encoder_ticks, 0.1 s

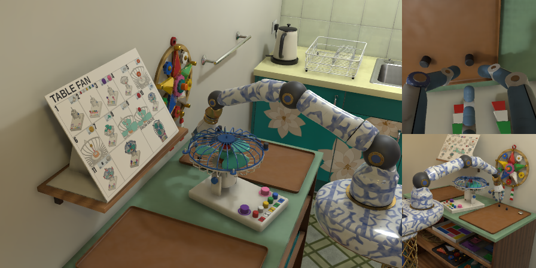R joints 12 65 2 50 -2 49 -59, 746 -142 68, 28 -6 -96, 64 75 14, 32, tips 0 -24 146, 21 12 147, -20 12 147. Torso joints 543. Base. Camera 95 1341 1007, 36 -81 -47, -91 -41 2
2190,2788,2070,2615,2020,2601,1377,32,0,-24,146,21,12,147,-20,12,147,543,0,0,2048

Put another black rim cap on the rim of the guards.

2189,2788,2071,2618,2020,2595,1378,32,0,-24,147,21,12,147,-21,12,147,543,0,0,2048
